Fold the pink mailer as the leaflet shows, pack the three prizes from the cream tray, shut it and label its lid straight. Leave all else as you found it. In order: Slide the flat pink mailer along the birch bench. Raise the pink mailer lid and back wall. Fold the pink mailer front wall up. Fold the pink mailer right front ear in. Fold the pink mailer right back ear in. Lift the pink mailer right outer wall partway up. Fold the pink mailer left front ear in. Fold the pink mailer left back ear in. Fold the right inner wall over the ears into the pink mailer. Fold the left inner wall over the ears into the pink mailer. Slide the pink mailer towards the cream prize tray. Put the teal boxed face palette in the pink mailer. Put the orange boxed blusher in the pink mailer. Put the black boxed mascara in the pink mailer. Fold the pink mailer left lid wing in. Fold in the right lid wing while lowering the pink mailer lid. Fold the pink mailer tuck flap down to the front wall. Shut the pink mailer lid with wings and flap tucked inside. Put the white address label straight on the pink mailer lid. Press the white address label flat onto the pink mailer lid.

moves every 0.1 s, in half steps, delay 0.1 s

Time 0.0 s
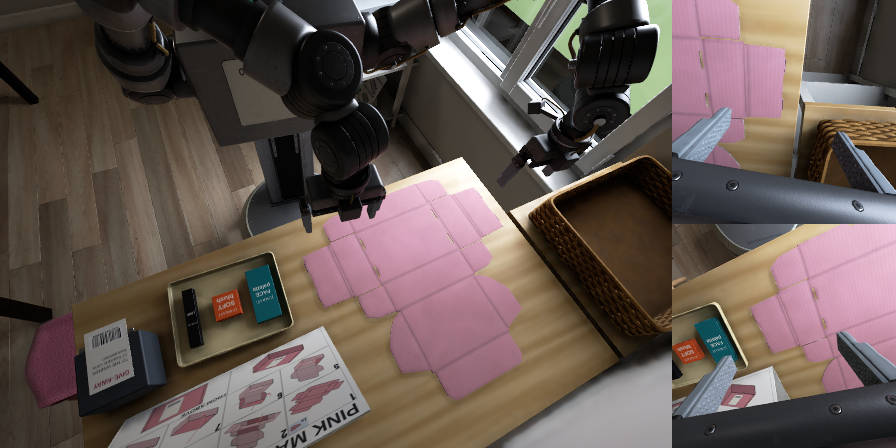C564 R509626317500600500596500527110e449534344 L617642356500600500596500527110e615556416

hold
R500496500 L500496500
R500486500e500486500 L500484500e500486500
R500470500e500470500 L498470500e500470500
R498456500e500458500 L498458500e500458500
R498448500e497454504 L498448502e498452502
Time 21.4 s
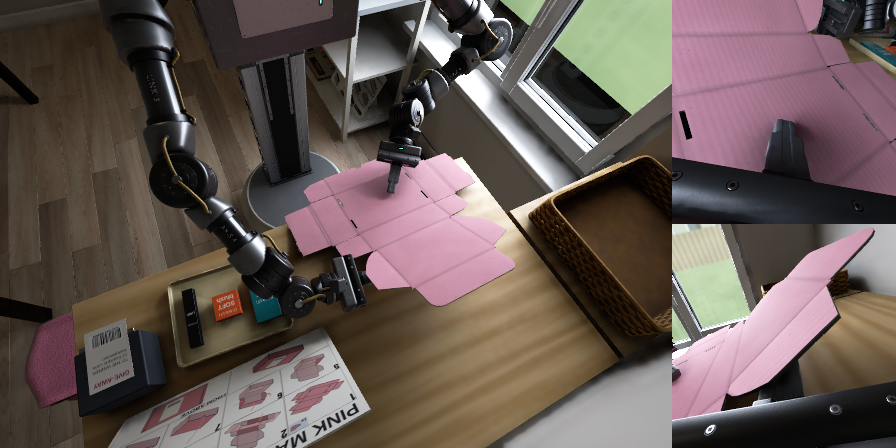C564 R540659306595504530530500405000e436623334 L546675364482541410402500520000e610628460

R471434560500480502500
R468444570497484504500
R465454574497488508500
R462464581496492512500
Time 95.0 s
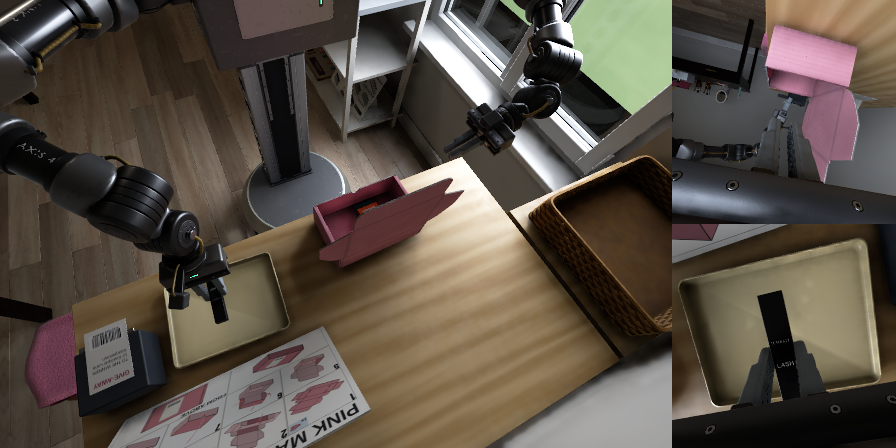C564 R447663292509597477408500462023e387568322 L573639370416538461543501410010e625590462

R594480566500496500500
R592480564502496500500
R592480564502496500500
R592482564
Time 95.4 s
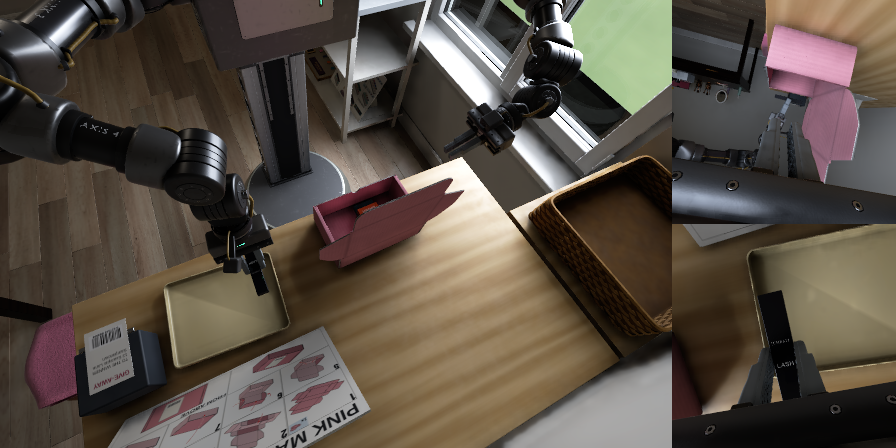C564 R467659306510597478409500459023e404564319 L573639370416538461543501410010e625590462

R594482564500496500500e603484503
R594482564e604484509
R598486561e609486516
R601492555500498500500
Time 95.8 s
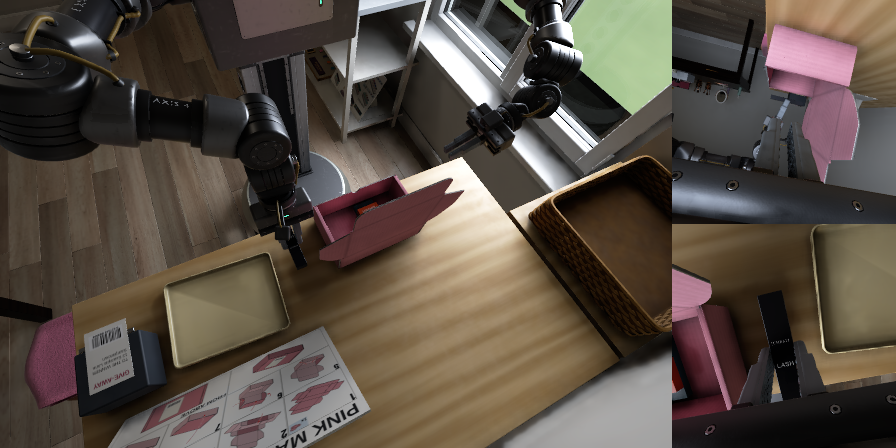C564 R487656319510597478410500457023e425561319 L573639370416538461543501410010e625590461

R602498549
R603502545
R605502543
R597502540
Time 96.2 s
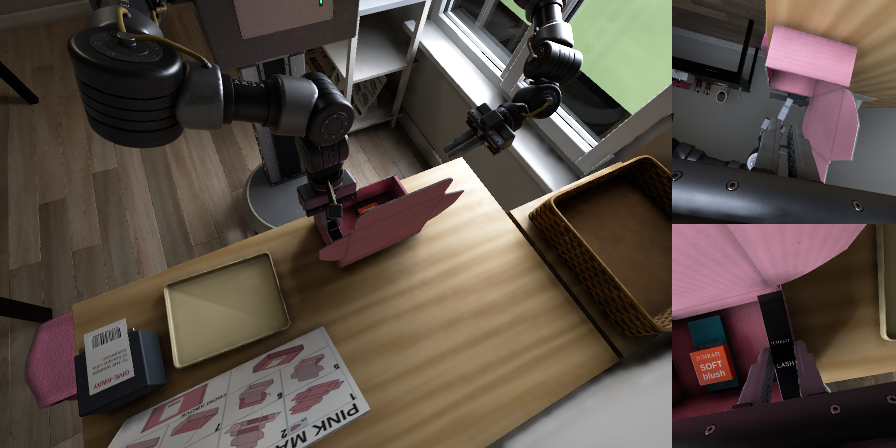C564 R508655330510597478410499457023e448562325 L573639370416538461543501410010e625590461

R563500527
hold
R500498498500500498500
hold
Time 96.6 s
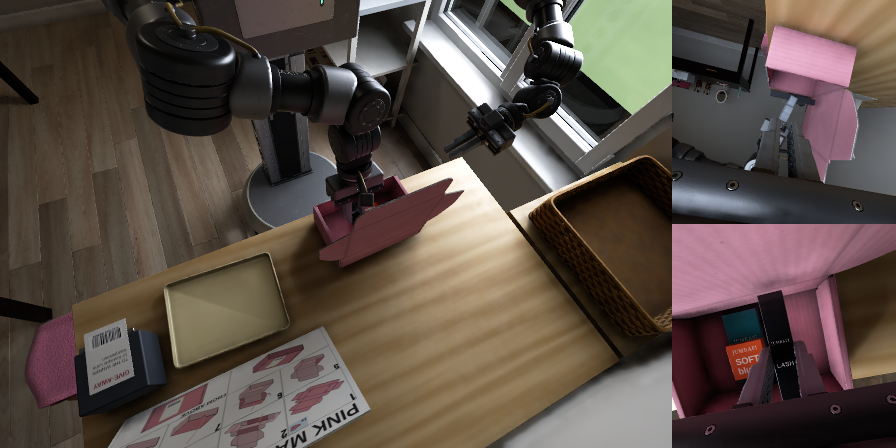C564 R519655334510597478410499457023e461563331 L573639370416538461543501410010e625590461

hold
hold
R500526500500500500490
R498550500500500500490
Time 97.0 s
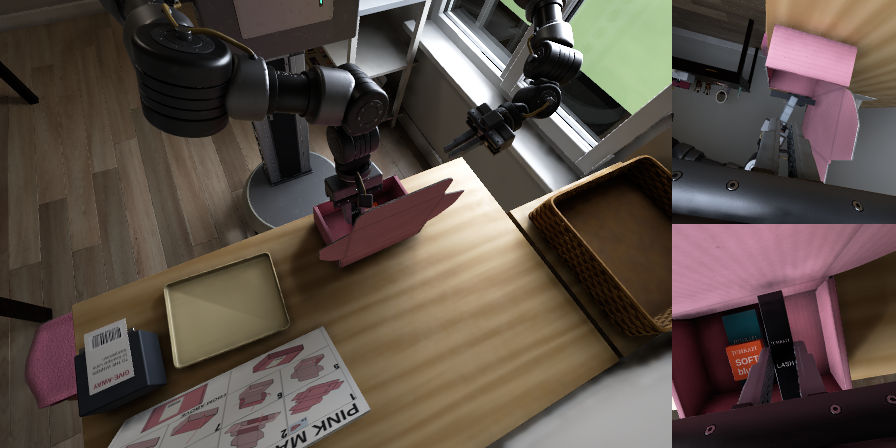C564 R519656334511597478410500457023e460563331 L573639370416538461543501410010e625590461

R498564500500500500490
R500560498
R500560500e508538503
R498556500
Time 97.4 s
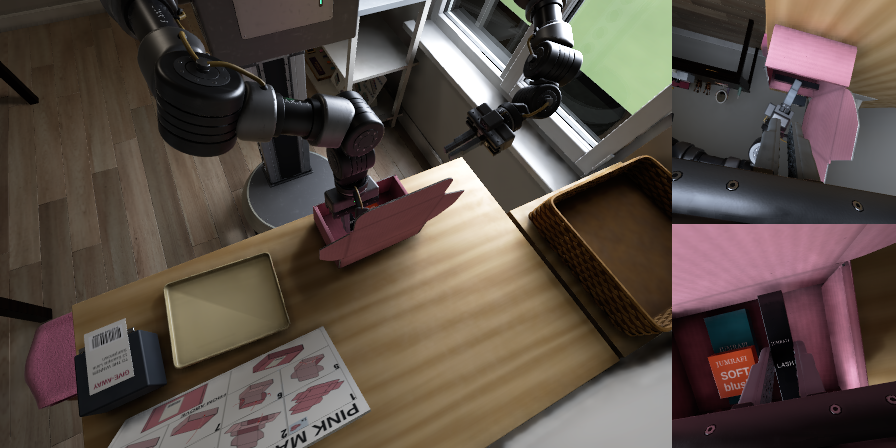C564 R519669334510597478410500457022e461572331 L573639370416538461543501410010e625590462

R498542500
R498528500500500500510
R500514500
R500498500
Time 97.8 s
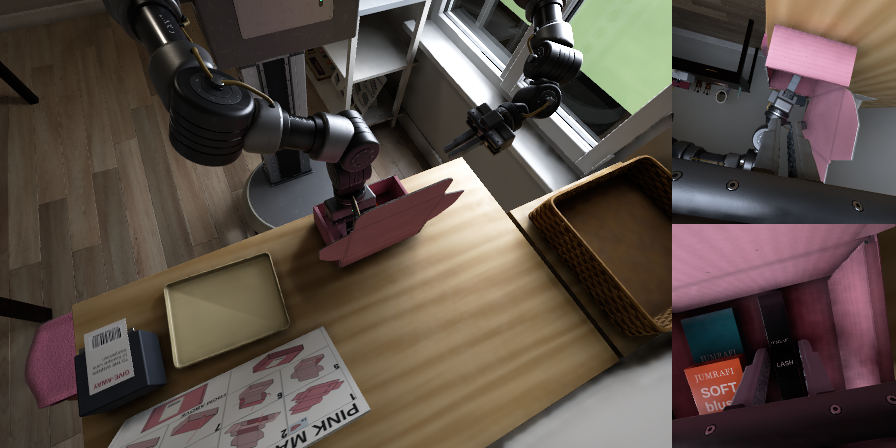C564 R519677334510597478410500457032e462578331 L573639370416538461543501410010e625590462

R500468500
R500440502
R494418511
R488412516498500500500
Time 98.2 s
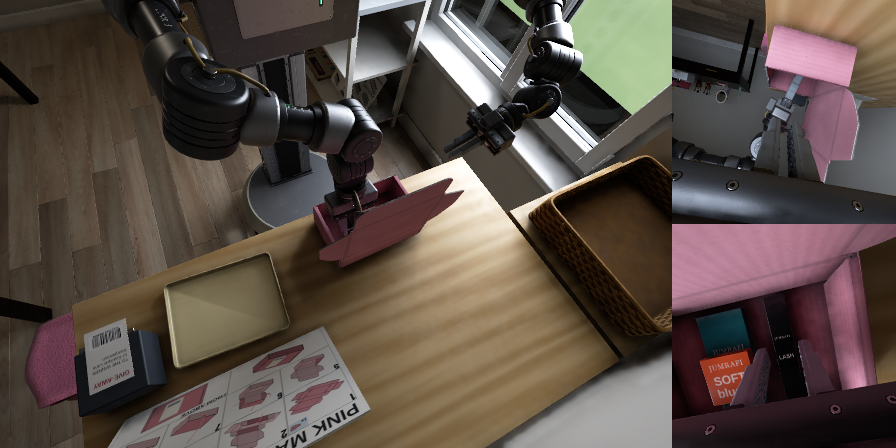C564 R519669334510597478410500457032e462574331 L573639370416538461543501410010e625590461

R468430510492500497500
R450460499489500494500e462460484
R439484489485500492500
R440498483485500492497
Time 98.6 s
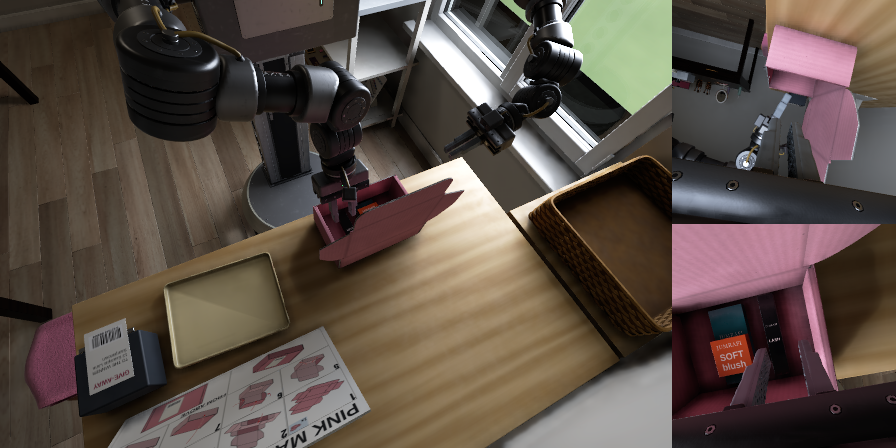C564 R511656335514595472410500457032e457563329 L573639370416538461543501410010e625590461

R452516485487500494500
R466530485488500496500
R484542486
R500548488
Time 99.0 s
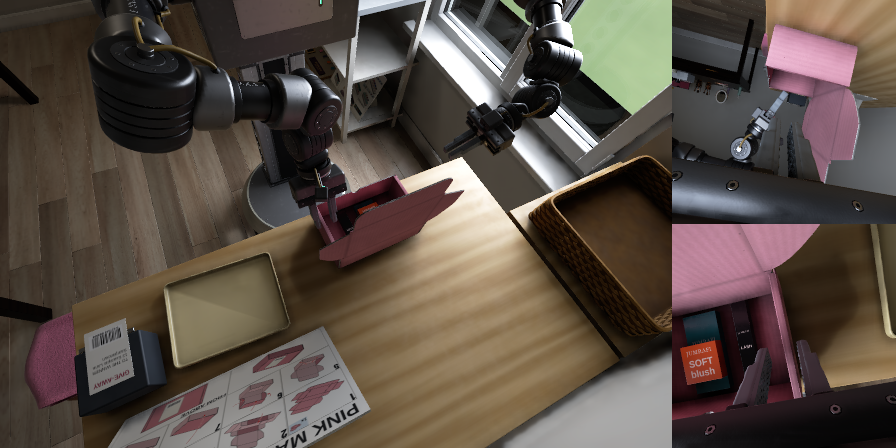C564 R502660332518591463410500457029e450565325 L573639370416538461543501410010e625590461

R504554488
R506552489
R503532492
hold
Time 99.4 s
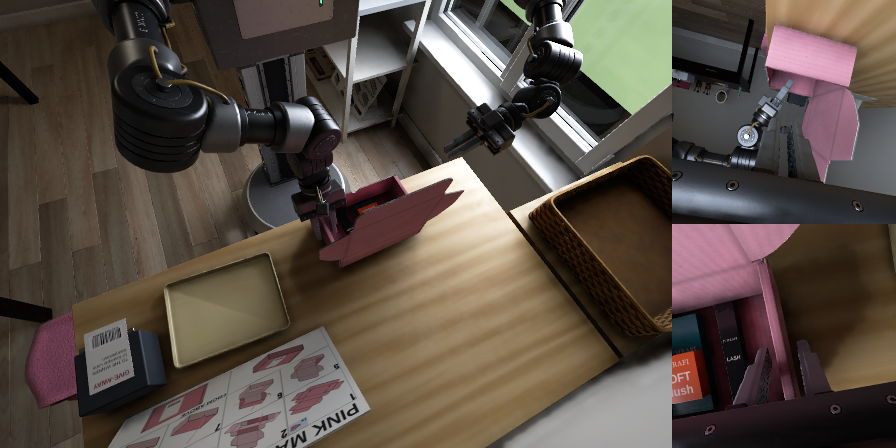C564 R503671329517591463410500457029e450574325 L573639370416538461543501410010e625590462

hold
hold
hold
R500500500500500500471
hold
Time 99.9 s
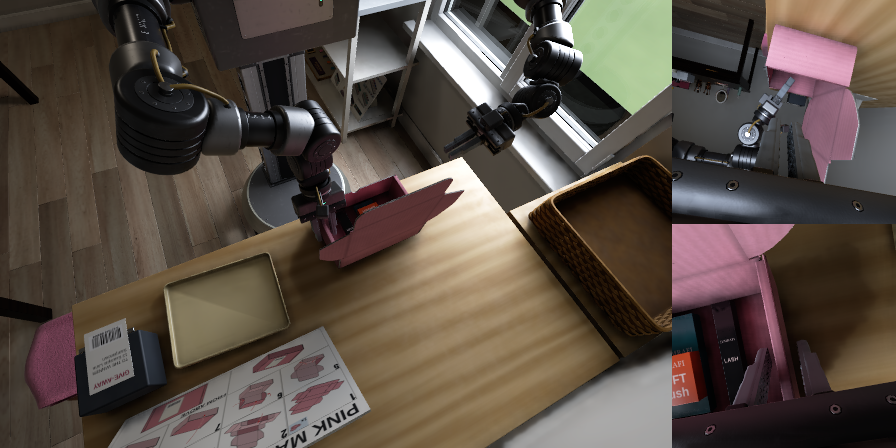C564 R503671329517591463410500457029e449575325 L573639370416538461543501410010e625590462

hold
hold
hold
hold
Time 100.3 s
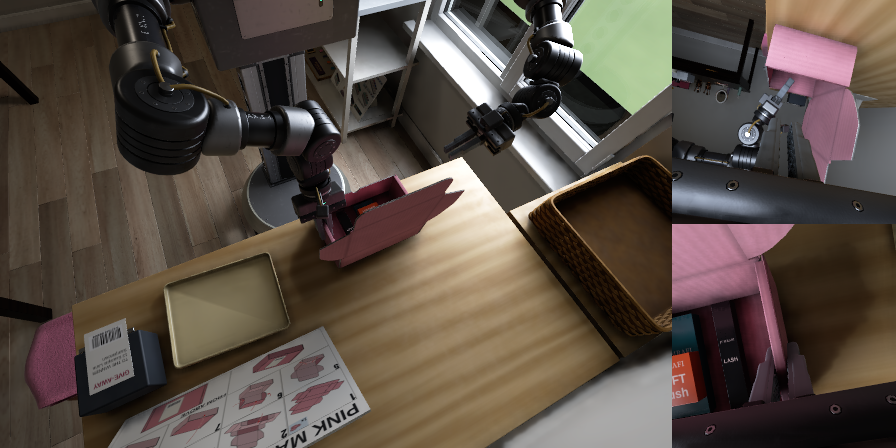C564 R503671329517591463410500457009e450575325 L573639370416538461543501410010e625590462

L503500494
L514504460
L524508421500500502503
L529510399500500502503
L529510395500498500503
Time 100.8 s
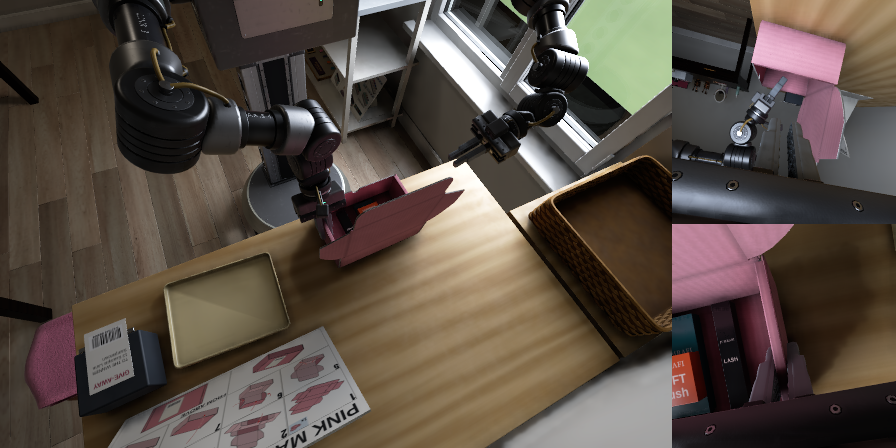C564 R503671330517591463410500457009e450575325 L576640362416537461543501410010e624591453

L527510397500498498495
L517512408
L496514433
L473520460
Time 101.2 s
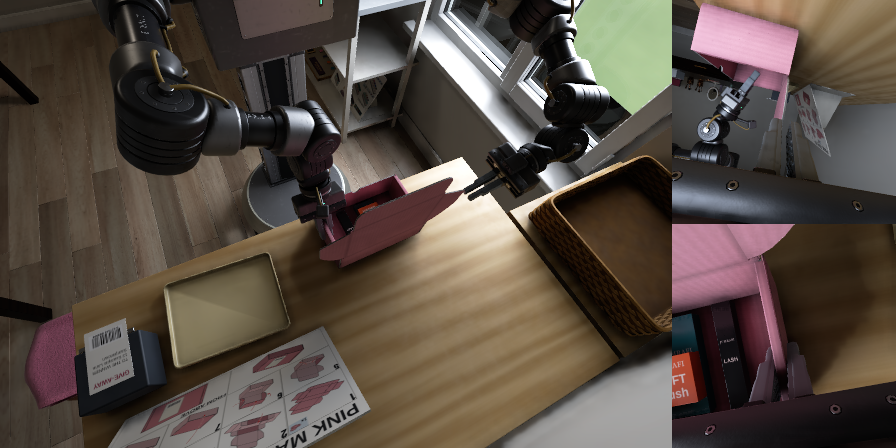C564 R503671329518591463410500456009e449575325 L581642341416537461543502410006e617592430

L463520478
L461518488500498500513
L465512507
L468506524500500500527
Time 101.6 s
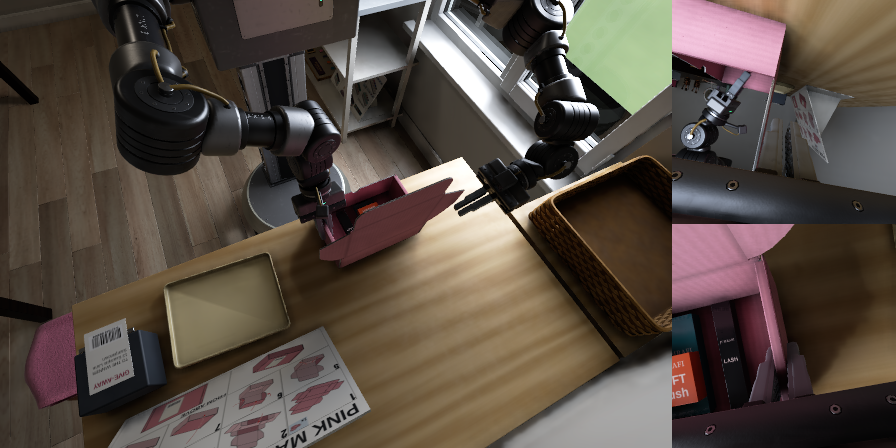C564 R503671329517591463410500457009e449575325 L575646335416538460543502410009e614595425

L466498525
L460490514500500502514
L453480501
L454472493e502494500
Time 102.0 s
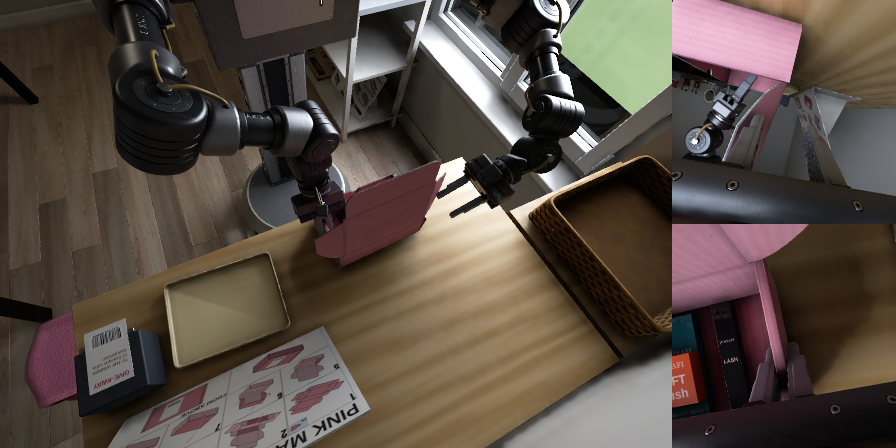C564 R503671330519591463410500456009e449575324 L568646339416538460544502410046e616598430

L457468492
L459466492500500500492
L461470490
L460474484500500500479
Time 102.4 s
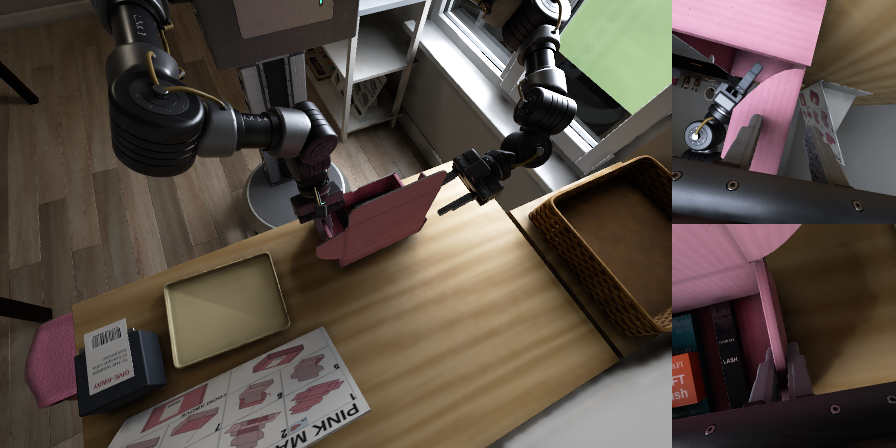C564 R503671329518591464410501457009e448575324 L559641337416538460544502410046e616597430

L463486476
L464494471500500502480
L474500472
L483504479
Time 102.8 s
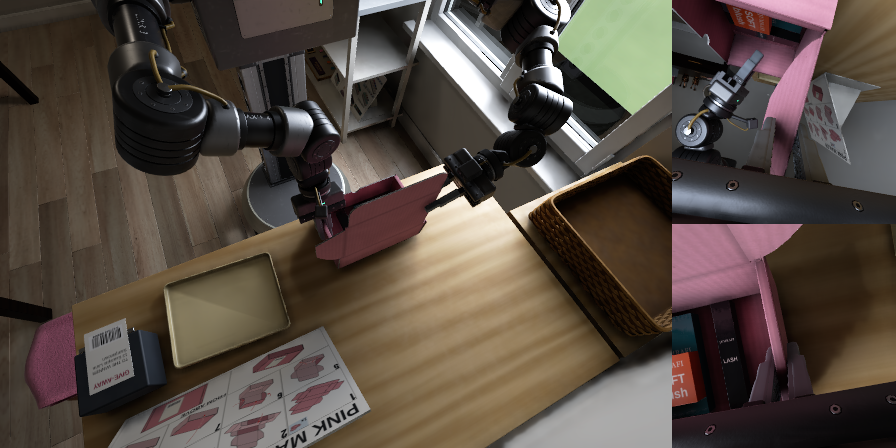C564 R503671329518591463410500457009e449575325 L552637333416537460544502410012e614597426

L494504487
hold
hold
L498500500500500498495
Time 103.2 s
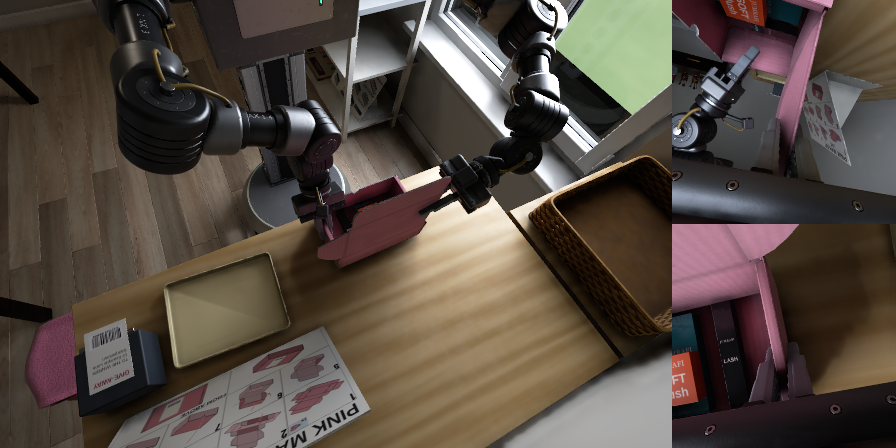C564 R503671329517591463410499457009e450575325 L550638330416537460544502410010e612597423

L500500500500500500495
L500500500500500500495
L500500500500500500495
hold
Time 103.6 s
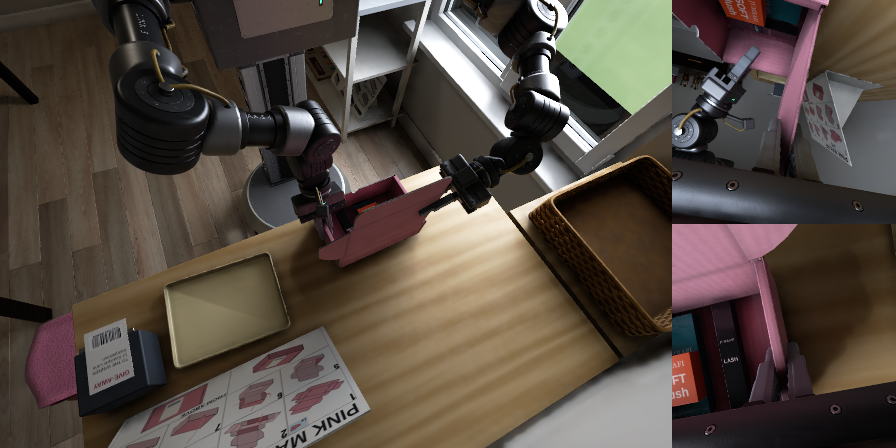C564 R503671329517591463410499456009e450575325 L550638330416537461543502410009e612597423

hold
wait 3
R500500502500500500517
hold
hold
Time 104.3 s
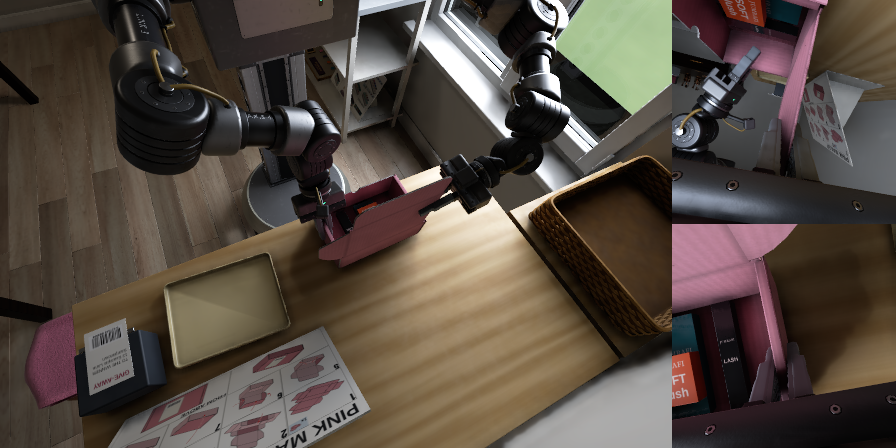C564 R503671329517591463410499456013e450575325 L550638330416537461543502410008e612597423

R500500500
hold
hold
R497484504
R495458509500500498500
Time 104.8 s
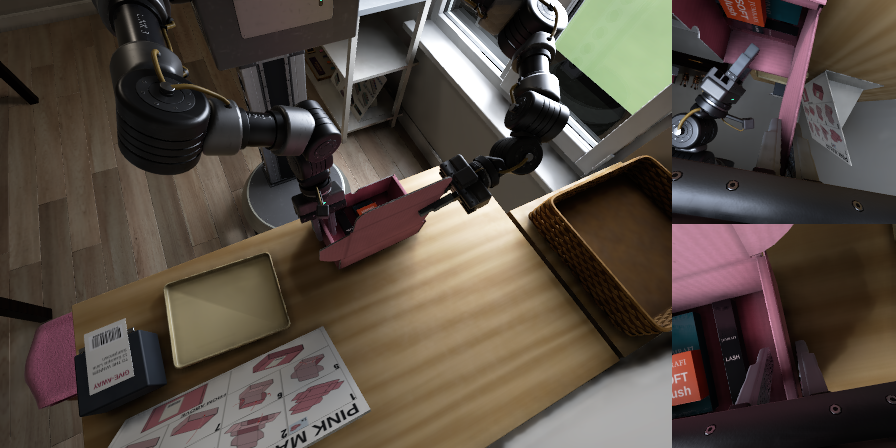C564 R503671330517591463410499456026e450575325 L550638330416537461543502410008e612597423

R492438513502502498500
R488432514507504497500e482440497
R481444505519512493496
R471462492536526487500
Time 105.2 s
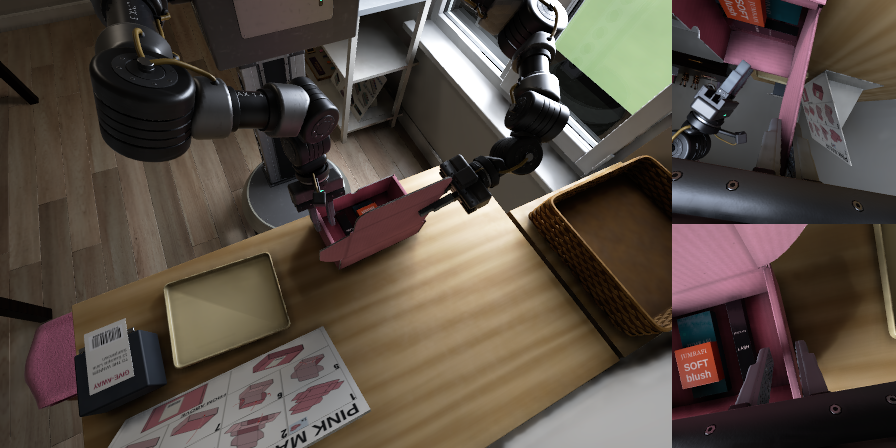C564 R502660332518592465410502457026e448566324 L550638330416537460543502410008e612597423

R462474482551536483493
R461480478557540480500
R463482476557542480497
R465482477555540480500
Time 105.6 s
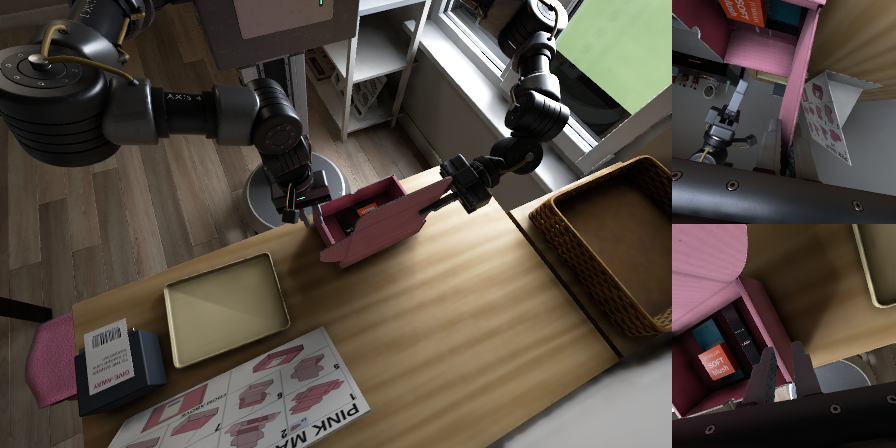C564 R495654329524597490404522483018e424565319 L550638330416537460543502410008e612597423

R467482477555540480497
R467482475555540480500
R472482470557540480500
R481480465557540480500
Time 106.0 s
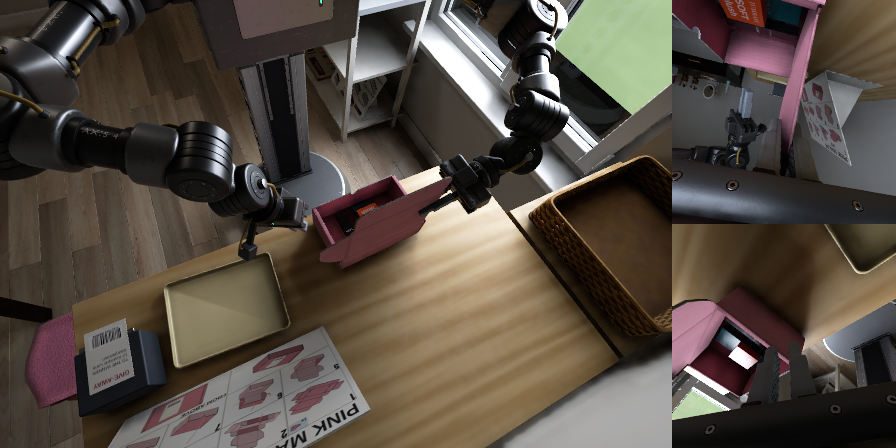C564 R488650324539590520409534523012e401572319 L550638330416537460543502410008e612597423

R496478455555540482497
R514478445555540482500 L500500500
R529476438555540480500
R540474433555540480500
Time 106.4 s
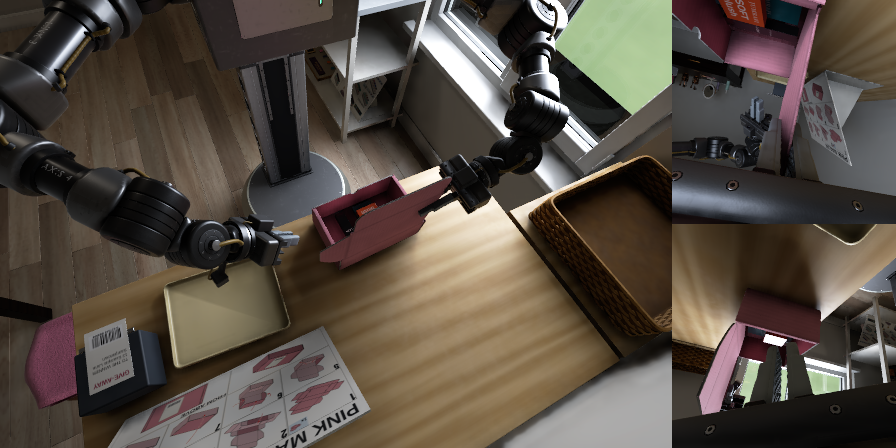C564 R487645315559571539426528561008e392581320 L550638330416537460543502410008e612597423

R543474429555538482500
R543474427557538482500
R542484447545530484503
R541500484522518491503
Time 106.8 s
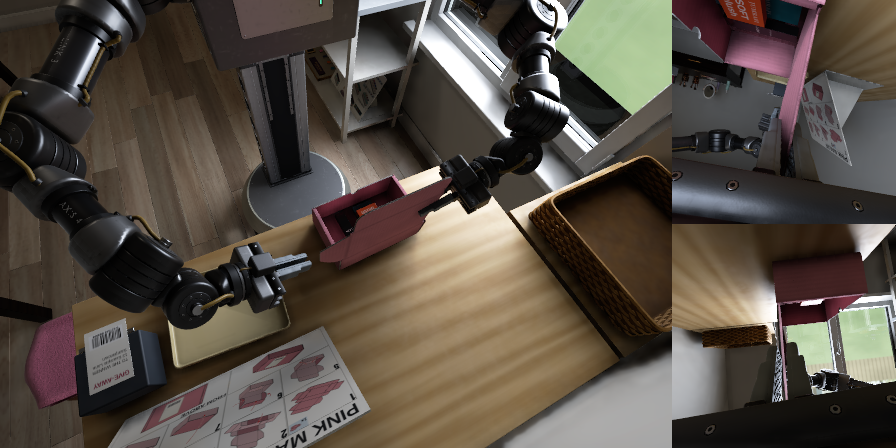C564 R495640300579544543450506586008e398591320 L550638330416537460543502410008e612597423

R541514512505506497503
R537518522500502500496
R528516528500500500503
R513512534
